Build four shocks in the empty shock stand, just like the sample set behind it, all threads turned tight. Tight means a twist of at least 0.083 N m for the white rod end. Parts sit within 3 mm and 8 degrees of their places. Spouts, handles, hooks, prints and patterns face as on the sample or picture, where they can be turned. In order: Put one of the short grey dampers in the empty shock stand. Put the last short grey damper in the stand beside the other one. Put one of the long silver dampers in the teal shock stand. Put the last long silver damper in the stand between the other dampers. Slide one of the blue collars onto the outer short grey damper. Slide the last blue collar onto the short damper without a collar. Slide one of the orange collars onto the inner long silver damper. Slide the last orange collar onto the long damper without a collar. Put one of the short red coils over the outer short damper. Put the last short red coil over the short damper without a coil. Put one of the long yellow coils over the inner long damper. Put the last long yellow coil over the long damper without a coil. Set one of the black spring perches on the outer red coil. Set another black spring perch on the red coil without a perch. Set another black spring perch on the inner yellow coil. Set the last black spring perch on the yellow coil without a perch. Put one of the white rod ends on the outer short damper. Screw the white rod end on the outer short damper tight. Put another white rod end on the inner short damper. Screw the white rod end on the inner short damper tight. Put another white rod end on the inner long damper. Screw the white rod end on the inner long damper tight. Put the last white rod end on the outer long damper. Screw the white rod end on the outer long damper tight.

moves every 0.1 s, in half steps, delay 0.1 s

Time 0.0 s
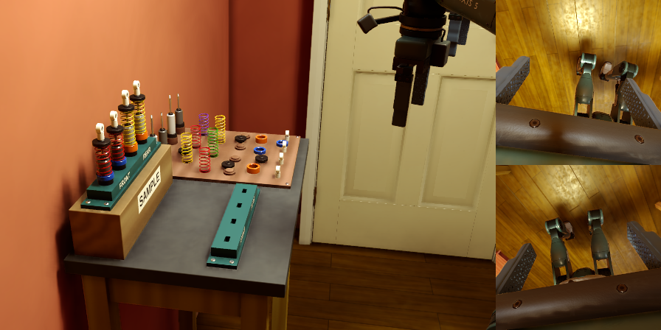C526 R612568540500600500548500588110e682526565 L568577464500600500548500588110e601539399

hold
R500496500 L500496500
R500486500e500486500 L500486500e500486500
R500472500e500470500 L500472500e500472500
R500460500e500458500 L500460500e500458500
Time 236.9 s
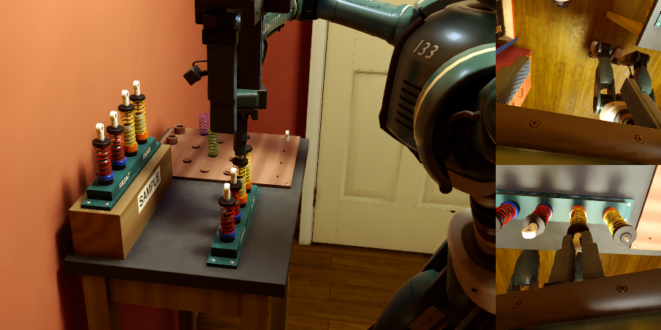C526 R498602480499600500495500600009e531542548 L499541368500600500519500598110e555512326

R500500500499604502500
R498500499499604502500
R498500499499604502500
R498500499499602502500
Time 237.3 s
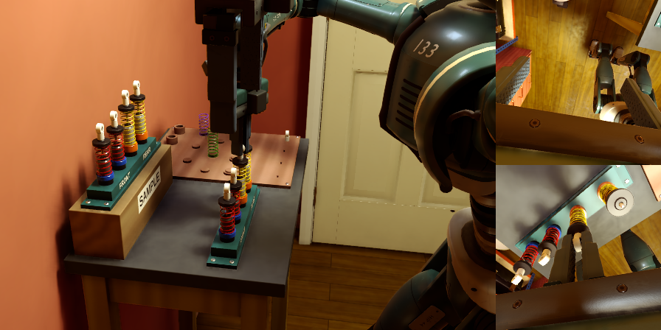C526 R498602479500600500563500577009e531540547 L499541368500600500519500598110e555512326

R499500502499602502500e502486496
R499500502499602502500
R500500500501604503500
R500500500501580503500
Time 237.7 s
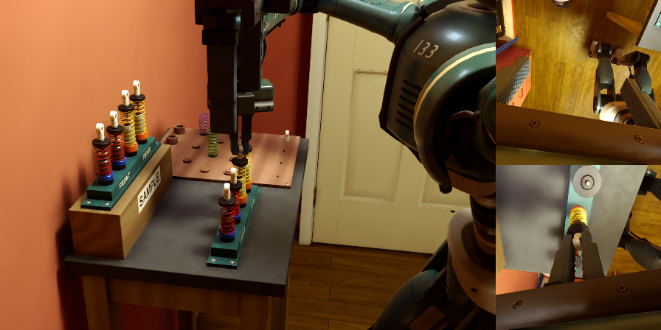C526 R498602480500600500599500514009e532538547 L499541368500600500519500598110e555512326

R500500500501542503500
hold
hold
hold
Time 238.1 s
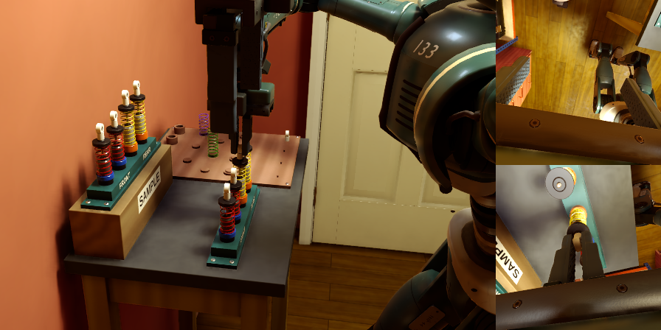C526 R499602479499600500597501478009e532537547 L499541368500600500519500598110e555512326

hold
R497500501500500500500
hold
R499500502
hold
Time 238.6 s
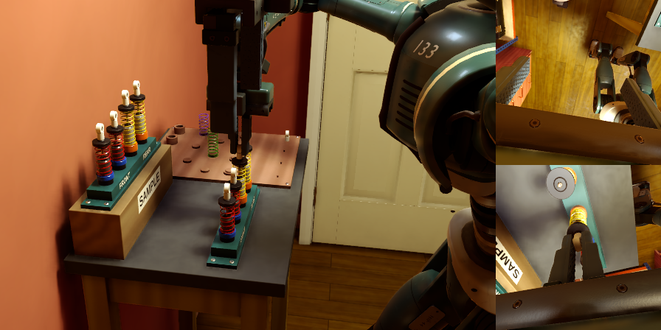C526 R498602480500600500597500478009e532538547 L499541368500600500519500598110e555512326

R499500502
hold
R499500502502496501514
R500500500502478501500
R500500500500456500500
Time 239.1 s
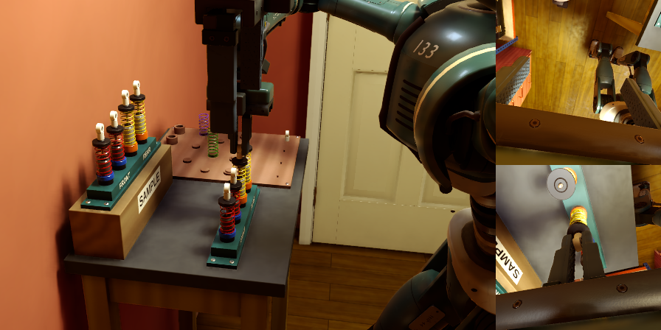C526 R498602480499600500598500479015e532538547 L499541368500600500519500598110e555512326

R500500500500430500500
R500500500500410500500e501504503
R501500498500400500500
R501500498500396500500
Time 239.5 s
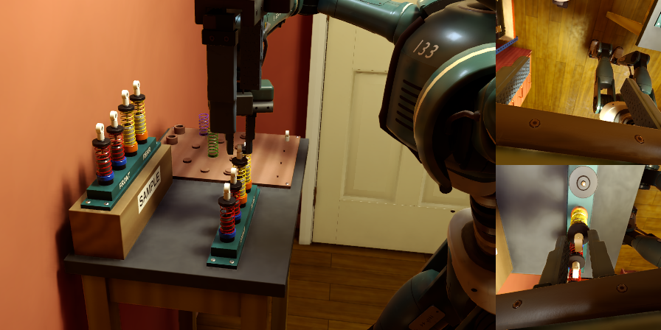C526 R498602480499600500597501524023e532539547 L499541368500600500519500598110e555512326

R500500500501398498500
R499500502501398498500
R500500500500398500500e500504500
R500502500500398500500
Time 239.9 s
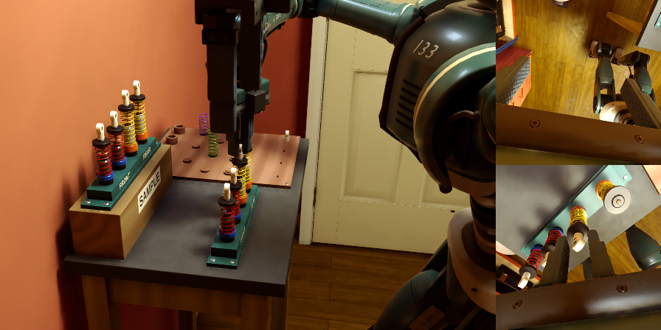C526 R498602480499600499556501583023e532541548 L499541368500600500519500598110e555512326

R500500500500398500500
R500500500501396498500
R500500500501398498500
R500500500501396498500e498502499
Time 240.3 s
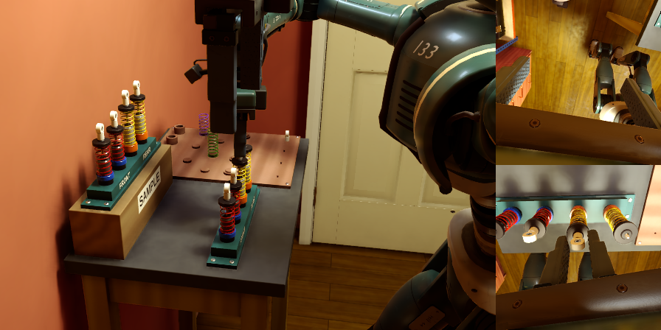C526 R498602480499600499485501599023e532543548 L499541368500600500519500598110e555512326

R500500500500398500500
R500500500500408500477
R500502500500460500500
R500500500500520500500
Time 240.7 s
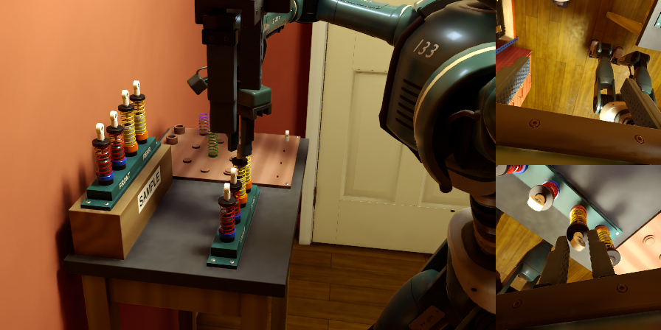C526 R498602480500600499424501565022e531544548 L499541368500600500519500598110e555512326

R500500500500566500500
R500500500500590500500
R500500500500600500500e501488498
R500498500499602502500
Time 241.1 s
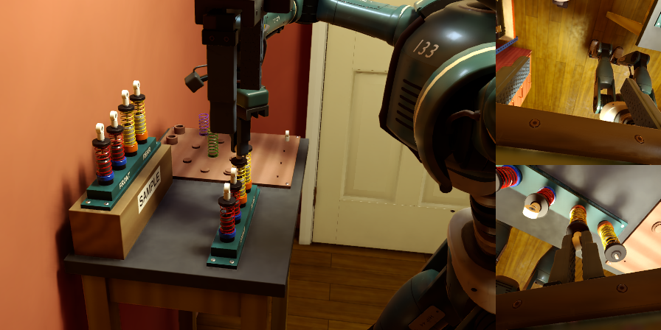C526 R498602480500600499451501587009e531544548 L499541368500600500519500598110e555512326

R500498500499604502500
R498500499499602502500
R498500499500602500500
R498500499500602500500e500486496
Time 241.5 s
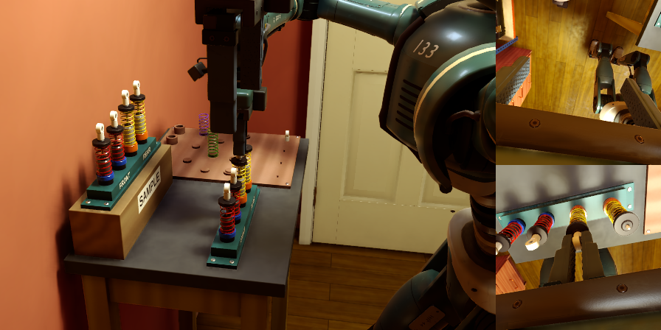C526 R498602480499600499522501597009e532542548 L499541368500600500519500598110e555512326

R500498500501604503500
R499498502501602503500
R499500502499602502500
R499500502499604502500
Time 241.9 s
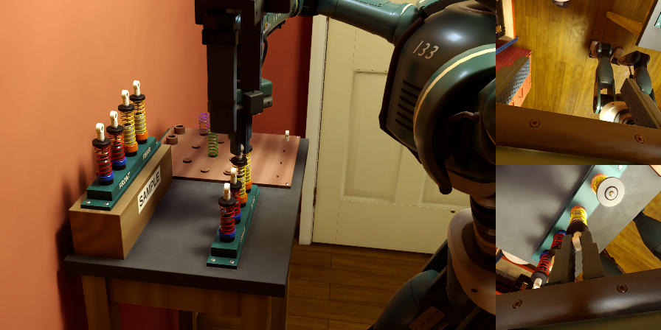C526 R498602480499600500582501557009e532540548 L499541368500600500519500598110e555512326

R500500500500604500500e500486496
R500500500500596500500
R500500500502562501500
R500500500
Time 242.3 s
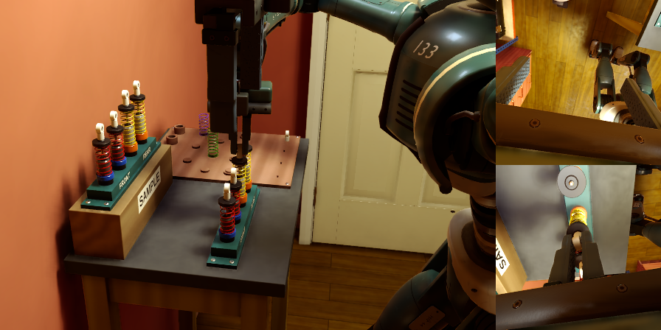C526 R498602480500600499599500488009e532538547 L499541368500600500519500598110e555512326

hold
hold
R500500500500478500514
R500500500500454500500
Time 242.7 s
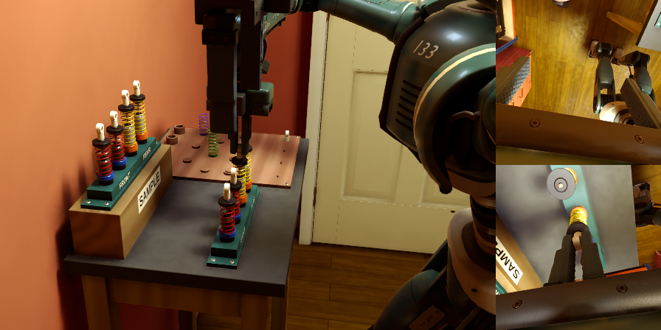C526 R498602480500600500598500478009e532537547 L499541368500600500519500598110e555512326

R500500500500428500500
R500500500500410500500
R500500500500400500500e501504503
R500500500501398498500
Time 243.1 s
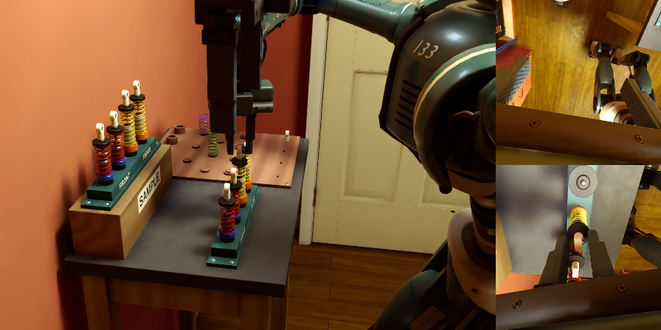C526 R498602480499600500597501524023e532539547 L499541368500600500519500598110e555512326

R500500500501398498500
R500500500501398498500
R500500500500396500500
R500500500500398500500
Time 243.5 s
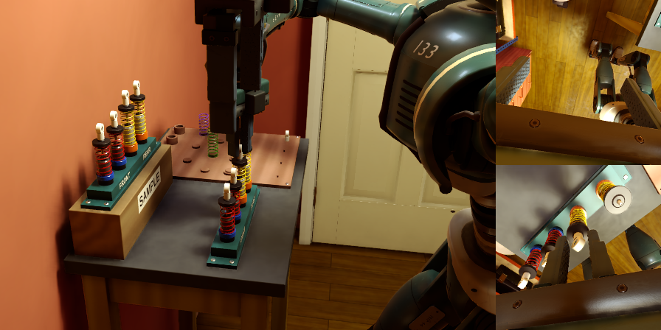C526 R498602480500600500556500583023e531541548 L499541368500600500519500598110e555512326

R500502500501398498500e498506499
R500500500501398498500
R500500500501396498500
R500500500501396498500
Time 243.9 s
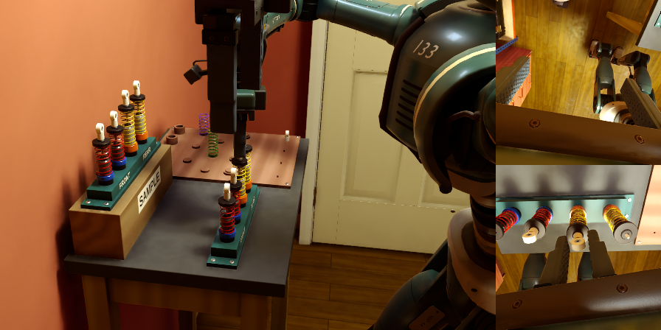C526 R498602480500600500486500599023e531542548 L499541368500600500519500598110e555512326

R500500500501398498500e501502503
R500500500500408500477
R500500500500460500500
R500500500500520500500
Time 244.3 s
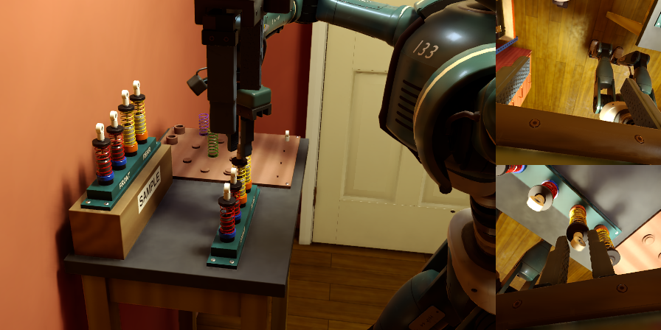C526 R498602480500600500424500565021e531544548 L499541368500600500519500598110e555512326

R500500500500568500500
R500500500499590502500
R500500500499600502500e504486502
R500500500499602502500
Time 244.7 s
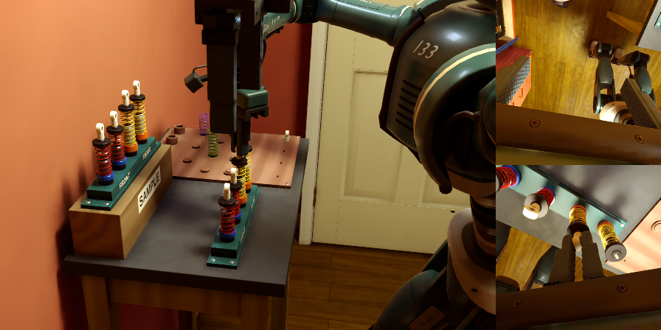C526 R498602480500600500452500588009e531544548 L499541368500600500519500598110e555512326

R500500500500604500500
R498500499499604502500
R497500501499602502500
R499498502499602502500
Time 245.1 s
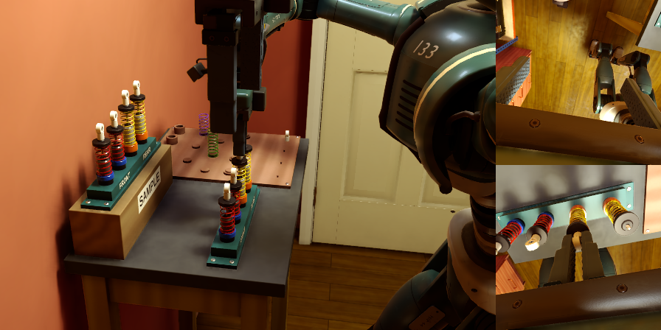C526 R498602480500600500523500597009e531542548 L499541368500600500519500598110e555512326

R499498502501602503500e504486502
R500500500501602503500
R500500500501602503500
R500500500499602502500
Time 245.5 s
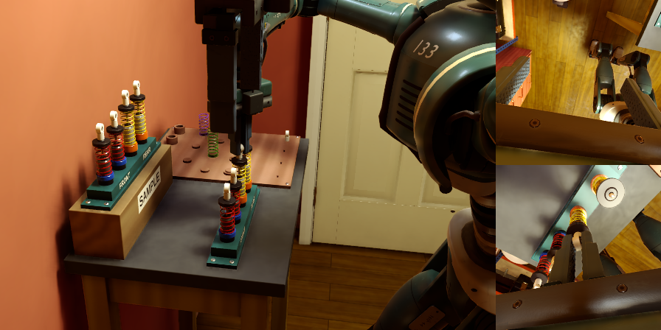C526 R498602480499600500582501557009e532540548 L499541368500600500519500598110e555512326

R498500499499602502500e500488496
R498500499500598500500
R498500499500564500500
hold
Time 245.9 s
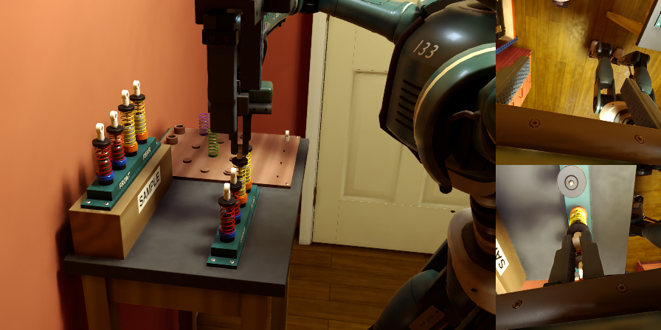C526 R498602480500600500599500489009e532538547 L499541368500600500519500598110e555512326

R499500502501504503500
hold
hold
R500500500500478500514
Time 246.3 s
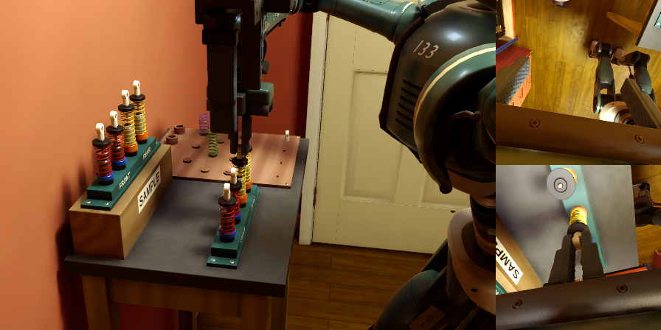C526 R498602480499600500598500478009e532538547 L499541368500600500519500598110e555512326

R500500500500454500500
R500500500500428500500
R500500500500410500500e501504503
R500500500500400500500
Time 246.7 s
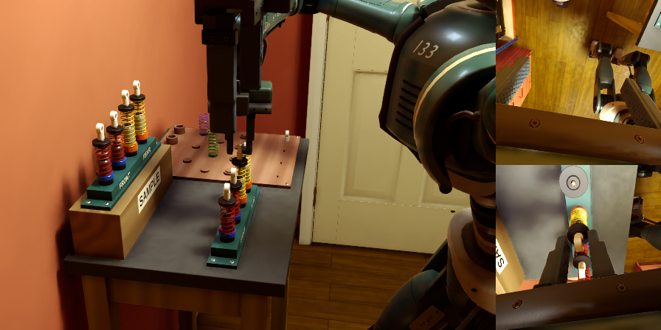C526 R498602480499600500600501507023e532539547 L499541368500600500519500598110e555512326

R500500500500398500500
R500500500501396498500
R500500500501396498500
R500500500500396500500e501504503
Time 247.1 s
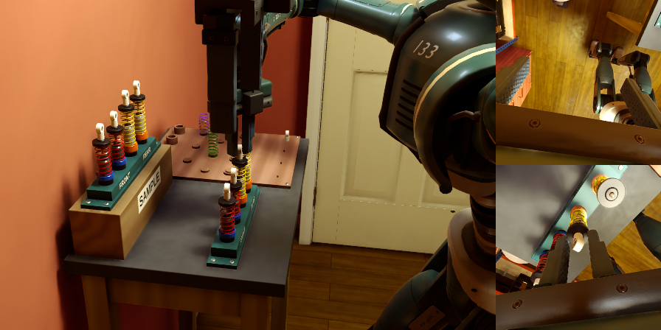C526 R498602480499600499570501571023e532541548 L499541368500600500519500598110e555512326

R500500500500398500500
R500500500500398500500
R500500500501398498500
R500500500501396498500
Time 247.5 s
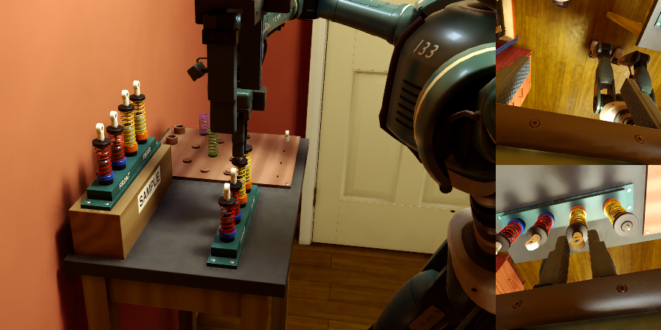C526 R498602480499600499504501600023e531542548 L499541368500600500519500598110e555512326

R500500500501398498500e497502496
R501500498500398500500
R500500500500408500477
R502502501500460500500
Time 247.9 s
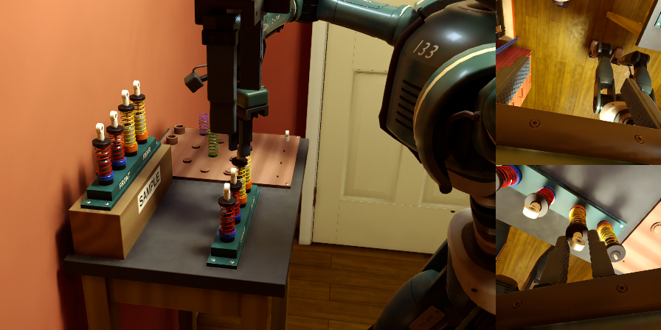C526 R498602480500600499435500576023e531543548 L499541368500600500519500598110e555512326

R500500500500520500500
R500500500500566500500
R498500499500592500500
R500500500500602500500e501486498
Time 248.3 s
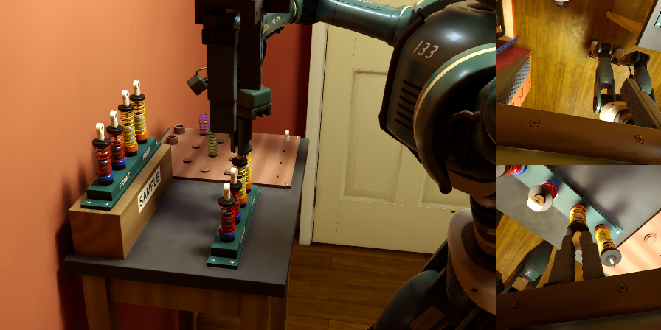C526 R498602480500600499436500577010e531544548 L499541368500600500519500598110e555512326

R500500500499602502500
R500500500501602503500
R499500502502602501500
R499498502500604500500
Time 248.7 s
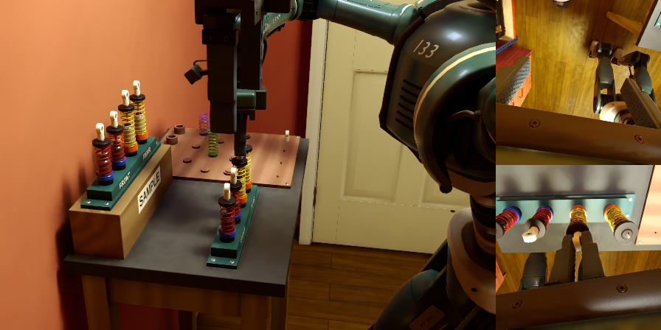C526 R498602480499600499504501600009e531542548 L499541368500600500519500598110e555512326

R499498502499604502500
R500498500499606502500e503486499
R498500499499604502500
R498500499502604501500
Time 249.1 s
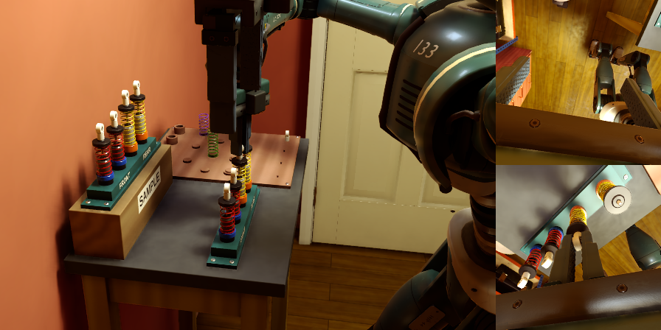C526 R498602480499600499570501571010e532541548 L499541368500600500519500598110e555512326

R500500500500604500500
R499500502499604502500
R499500502499598502500e503486499
R500500500500566500500
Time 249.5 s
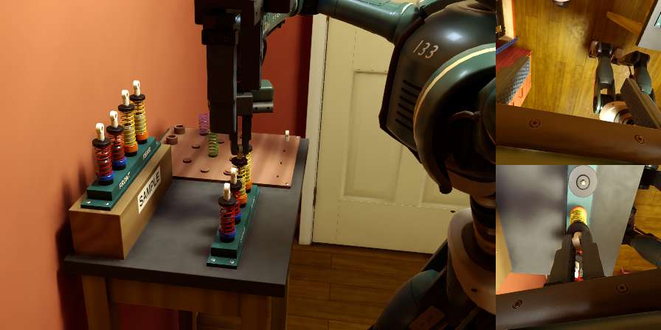C526 R498602480499600500600501507010e532539547 L499541368500600500519500598110e555512326

hold
hold
hold
hold
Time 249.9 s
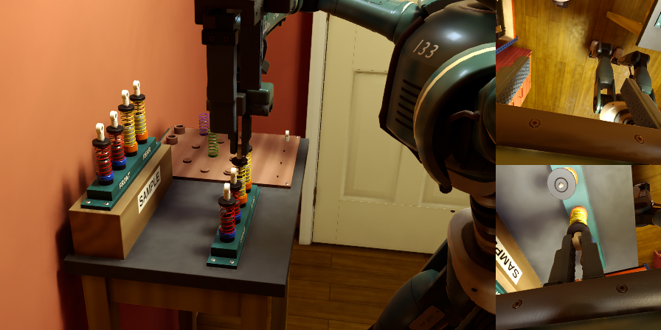C526 R498602480499600500598501479010e532537547 L499541368500600500519500598110e555512326

R500500500500502500516
hold
hold
hold
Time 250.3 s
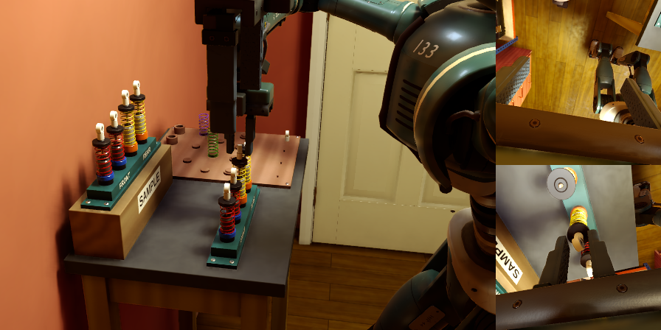C526 R498602480499600500598501478026e532537547 L499541368500600500519500598110e555512326

R499496502
R501482503
R501466507
R508460529
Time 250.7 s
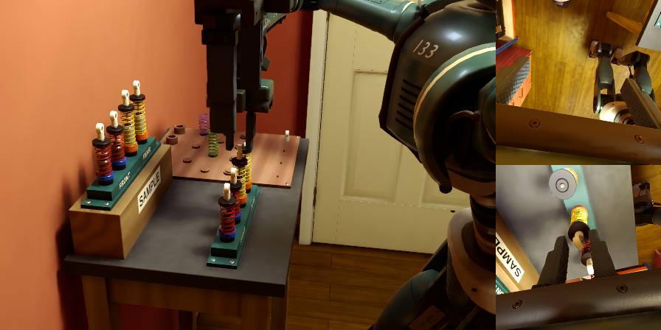C526 R498600480499600500598501478026e532537547 L499541368500600500519500598110e555512326

R512464554500498500500
R521482581
R527502595500496500500
R532518603
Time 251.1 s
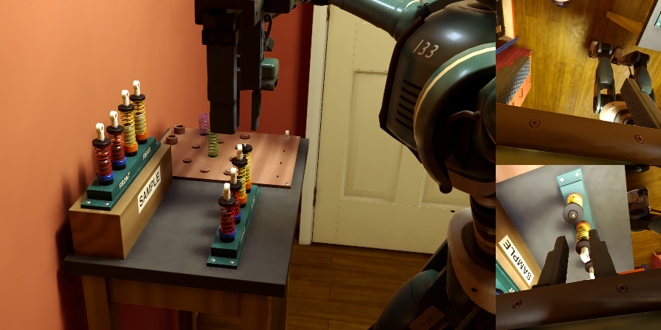C526 R501594493499600500598501479026e540535555 L499541368500600500519500598110e555512326

R536528600501498498500
R535532597501498498500e580524553
R532534598e587524550
R534534599500498500500e589526542
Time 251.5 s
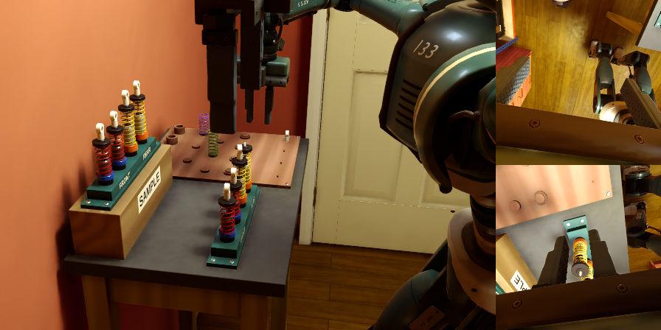C526 R508600514499600500598501481026e556540569 L499541368500600500519500598110e555512326

R534534599501496498500
R532534598
R533534601501498498500
R533534601500498500500
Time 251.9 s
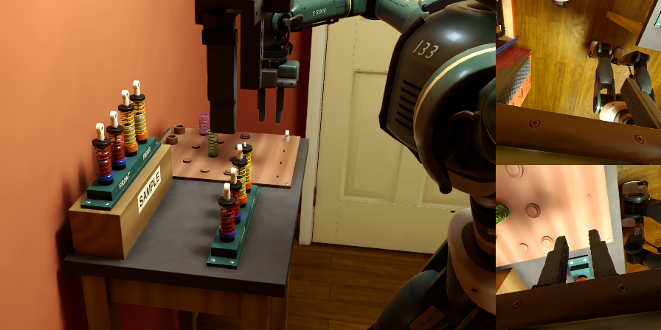C526 R515607535500600500598500483026e575546577 L499541368500600500519500598110e555512326

R532536598500498500500
R532536598500498500500
R531536595500498500500
R531534588500498500500
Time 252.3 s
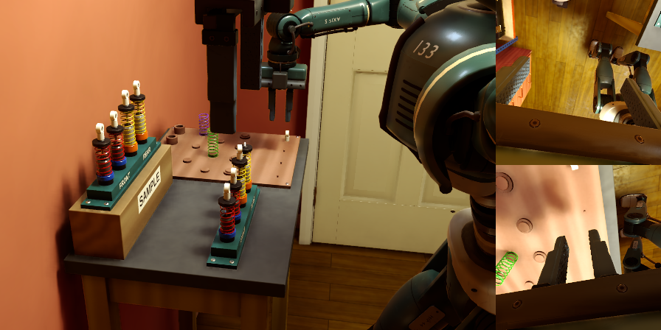C526 R521614556499600500599500484026e591552579 L499541368500600500519500598110e555512326

R526534579
R519528559503498499500
R512522538
R504512518500498500500
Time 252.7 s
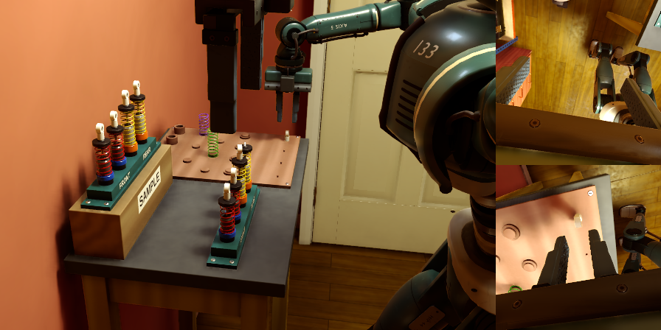C526 R526621571500600500599500486026e600554579 L499541368500600500519500598110e555512326

R502504505
hold
hold
hold
hold
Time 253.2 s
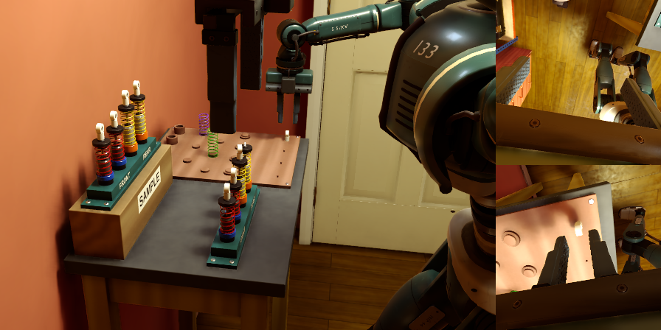C526 R526622572500600500599500486026e601554579 L499541368500600500519500598110e555512326

R498510499500502500500
R499524497
R501532498500502500500
R500532500500502500500
R500528500
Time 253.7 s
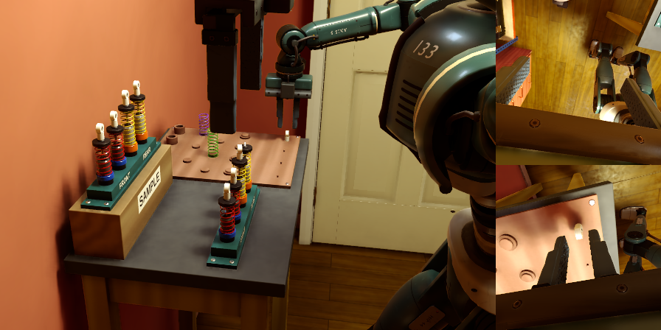C526 R526626572500600500599500485026e600555579 L499541368500600500519500598110e555512326

R500522500
R500512500
hold
hold
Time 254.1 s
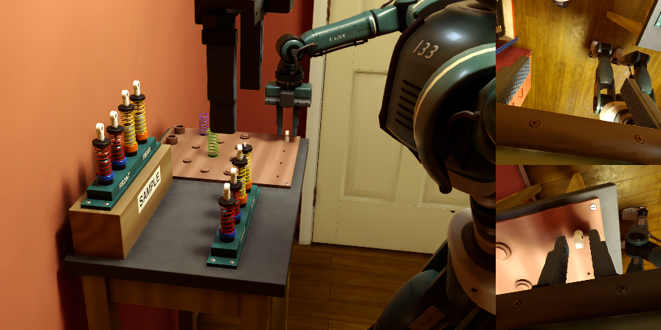C526 R526630572500600500599500484026e599555579 L499541368500600500519500598110e555512326

R500500500500500500474
hold
hold
hold
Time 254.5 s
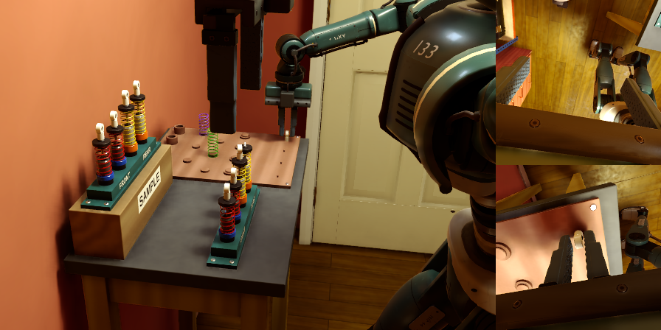C526 R526630572500600500599500484011e599555579 L499541368500600500519500598110e555512326

hold
hold
R500496500
R498480499
R497460494
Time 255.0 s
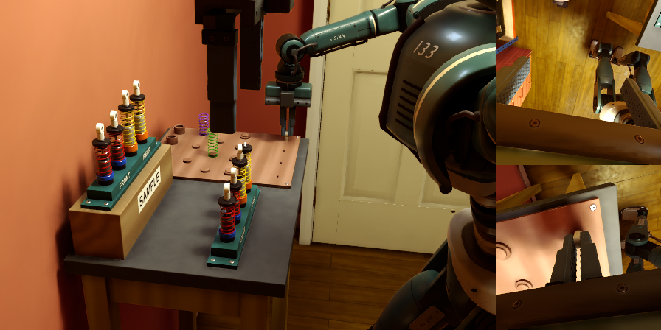C526 R526630572500600500599500484007e599555579 L499541368500600500519500598110e555512326

R492442476500504500500
R485434456500506500500
R476434433500506500500
R470440419501506498500e454482501
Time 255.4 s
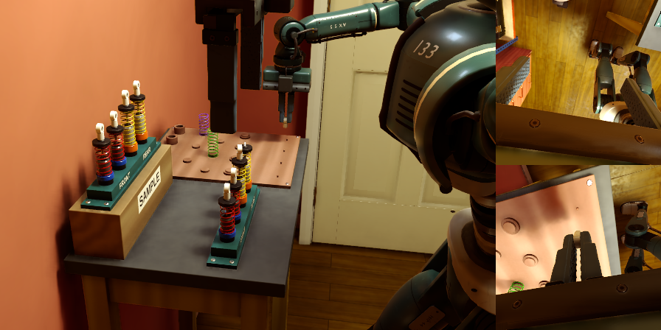C526 R524618565500600500598500482007e599554579 L499541368500600500519500598110e555512326

R468446411501506498500e442476499
R467450408500506500500e438472497
R468456406500506500500
R468458406500506500500
